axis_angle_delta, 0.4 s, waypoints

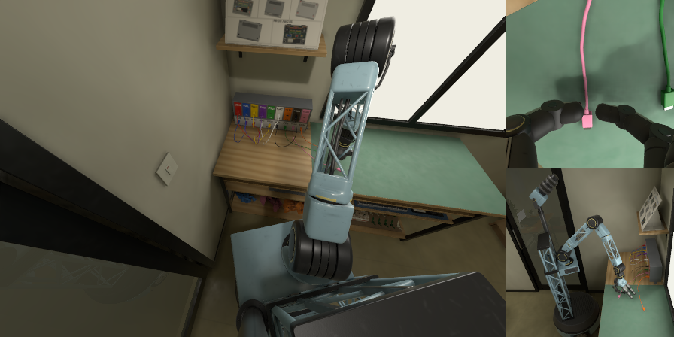R 501 -423 802, -6 -12 -99, 70 -72 4, 14, tips 0 -20 158, 30 125 157, 0 17 160, -30 125 157. Base. Camera 11 188 1624, 56 -12 -82, -21 -98 0

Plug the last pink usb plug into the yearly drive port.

position: -0.9 -0.4 -1.5; rotation: 0.34 -0.57 0.74 6.3; gripper: 1.4; thumb: 0.0 0.0 0.0; index: 0.0 0.0 0.0; middle: 0.0 0.0 0.0; ring: 0.0 0.0 0.0
base: 0.0 0.0 0.0
